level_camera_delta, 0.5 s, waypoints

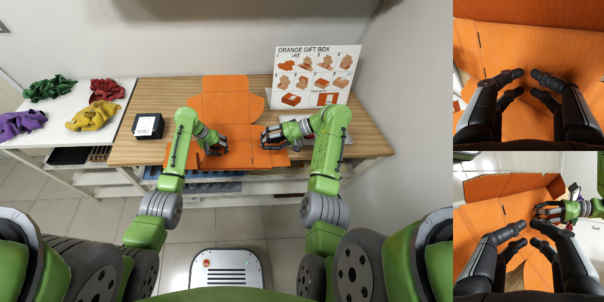R 152 573 428, -76 64 7, -64 -77 6, 4, tips 18 -10 146, 18 10 146, -18 10 147, -18 -10 147. L -24 674 458, 46 88 6, -88 47 -11, 10, tips 19 10 144, 18 -16 147, -18 -16 147, -18 12 144. Base. Head 0 56. Camera 1573, 0 83 56, 100 0 0

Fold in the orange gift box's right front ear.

R572532420527482507501t500499500i500501501m500500500r500500501 L502506500500500500512t499513506i500500500m500500500r500509505 B500500500
